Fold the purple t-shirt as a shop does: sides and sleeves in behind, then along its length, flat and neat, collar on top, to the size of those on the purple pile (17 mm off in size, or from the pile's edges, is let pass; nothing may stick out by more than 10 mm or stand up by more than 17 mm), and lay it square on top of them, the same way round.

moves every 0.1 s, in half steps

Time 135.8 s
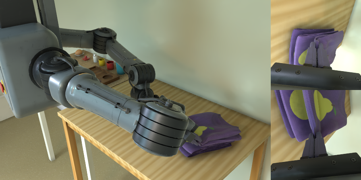C528 R546676472557574536567433531005e506590375 L532676504563574522568433531007e460602555

R498502500500502500500 L498502498
R494504499 L495506497
R491508497502502500500 L491508495
R489510496 L489508496502500498500
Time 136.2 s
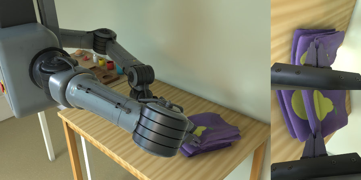C528 R545677471558573535568433530005e506590375 L531677504564574522567433530007e460603554

R487510496 L489510496
R487508496500500498500 L487510496500500498500
R489510496501500496500 L487510496502500498500
R489510496 L489510496502500498500
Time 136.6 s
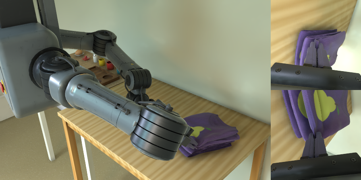C528 R542679470559572536566431529005e505592375 L528679503565572523566431529007e459604554

R489506494502500498500 L489508494502500498500
R491506493502500498500 L491506495
R491506495 L491506495500500498500
R493504497500500498500 L493504497
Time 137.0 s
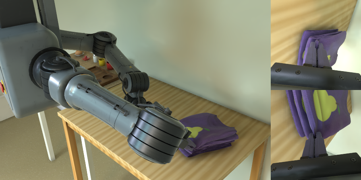C528 R541680470560571536565430528006e503592373 L526680502567571524565429529007e459606553

R496504499
hold
hold
hold
R498502498500500500510 L498502498500500500509
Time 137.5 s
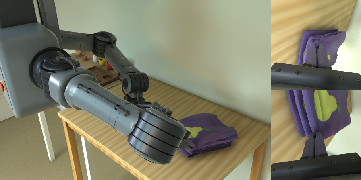C528 R541680469561570536565429528006e503593373 L526680502567570524564429529007e459606553

hold
hold
R498500500
hold
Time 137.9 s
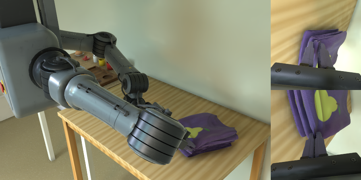C528 R540680469561570536565429528006e503593373 L526680502567570524564429529016e459606553

hold
hold
hold
hold
hold
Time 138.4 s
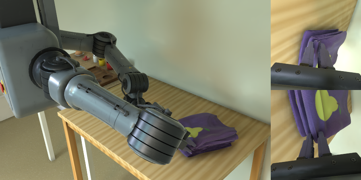C528 R540680469561570536565429528016e503593373 L526680502567571524564429529016e459606553

R500500500500500500508 L500500500500500500508
hold
hold
hold
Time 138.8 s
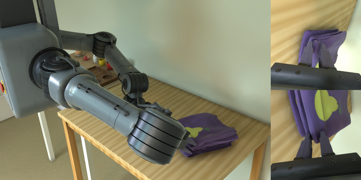C528 R540680469561570536565429529024e503593373 L526680502567571524564429529024e459606553

R500500500500500500508 L500500500500500500508
hold
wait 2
L498500500
R496500499500498502500 L494502499
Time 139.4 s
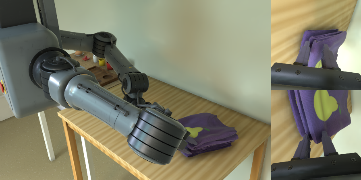C528 R540680469561571536565429529032e503593373 L526680502567570524564429529032e459606553

R491500495 L491502495
R487498494 L487500494500500502500
R485500493500500502500 L485498493
R485500493498500502500 L483498493499500504500
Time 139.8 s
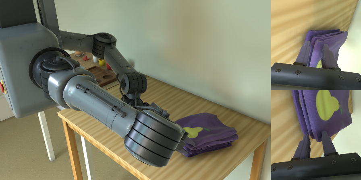C528 R538680468560571537565430529032e501593371 L523680501566571524565430529032e459607553

R482498491499500504500 L480498491497500505500
R480496491497500507500 L480498491497500507500
R480494491497500507500 L480496491497500507500e501496496
R481488493495500509500 L482488491495500509500e506478497
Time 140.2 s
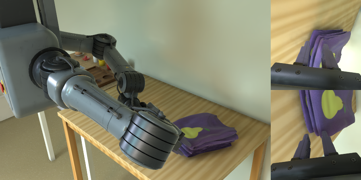C528 R533679466557574536568433530032e499592369 L519680499563574522568433530032e459607552

R481484493494498513500 L482482491494500513500e508468497
R487478496494498515500 L487478494494500515500e508462501
R491476493493500515500 L491476495494500515500e507464503
R495474495493502515500 L493472497494500515500e505464507
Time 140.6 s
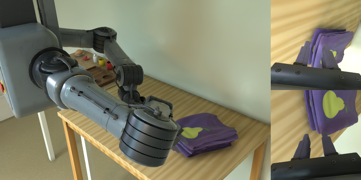C528 R530675465548581533574442534032e499590370 L516675497555581518575442533032e461600552

R498472498492502514500 L496472499494500513500e505456503
R498472500494500513500 L498472498494500513500e503460508
R500474500494500511500 L500474500494500511500e501468506
R500478498493500509500 L500478500495500509500e501472504
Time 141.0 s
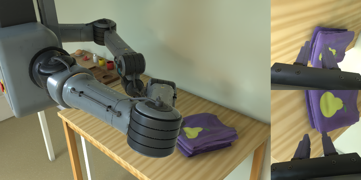C528 R530669465541587529580451535032e503587372 L515669497547587514580451535032e461591554

R500482500495500509500 L500482500497500509500e502476502
L500488500e502484502
R500498500
hold
